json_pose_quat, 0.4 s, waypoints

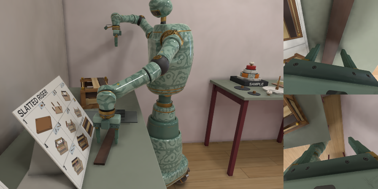R 361 -343 372, 0 -1 -100, -1 -100 1, 110. L 439 612 20, 0 0 -100, -98 22 0, 68. Base. Camera 431 1385 485, -17 -94 -31, -99 16 4
{"right": {"position": [0.361, -0.343, 0.372], "rotation": [0.004, 1.000, -0.005, -0.002], "gripper": 0.110}, "left": {"position": [0.439, 0.612, 0.020], "rotation": [0.001, -0.626, 0.780, 0.001], "gripper": 0.068}, "base": [0.000, 0.000, 0.000]}

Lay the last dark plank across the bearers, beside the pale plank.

{"left": {"position": [0.440, 0.612, 0.020], "gripper": 0.032}}
